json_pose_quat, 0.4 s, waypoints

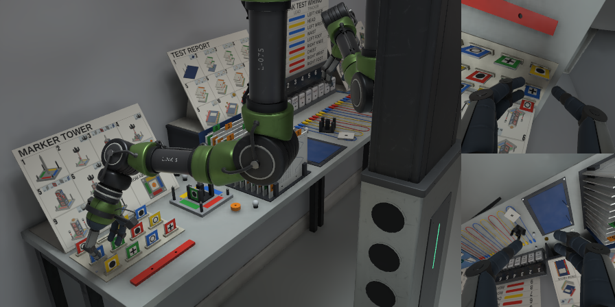R 329 -514 265, 29 -11 -95, 34 94 0, 49, tips 0 -34 145, 12 33 146, -12 33 146. L 455 373 69, 26 -2 -96, -19 98 -8, 42, tips 0 30 146, 12 -29 146, -12 -29 147. Base. Camera -380 841 715, 60 -68 -43, -77 -64 -6
{"right": {"position": [0.329, -0.514, 0.265], "rotation": [0.152, 0.170, 0.973, -0.028], "gripper": 0.049, "thumb": [0.000, -0.034, 0.145], "index": [0.012, 0.033, 0.146], "middle": [-0.012, 0.033, 0.146]}, "left": {"position": [0.455, 0.373, 0.069], "rotation": [0.130, -0.101, 0.986, -0.026], "gripper": 0.042, "thumb": [0.000, 0.030, 0.146], "index": [0.012, -0.029, 0.146], "middle": [-0.012, -0.029, 0.147]}, "base": [0.000, 0.000, 0.000]}

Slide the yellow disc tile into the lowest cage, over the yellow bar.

{"right": {"index": [0.012, 0.032, 0.146], "middle": [-0.012, 0.032, 0.146]}, "left": {"position": [0.454, 0.373, 0.039], "rotation": [0.138, -0.102, 0.985, -0.025], "thumb": [0.000, 0.031, 0.146], "middle": [-0.012, -0.029, 0.146]}}
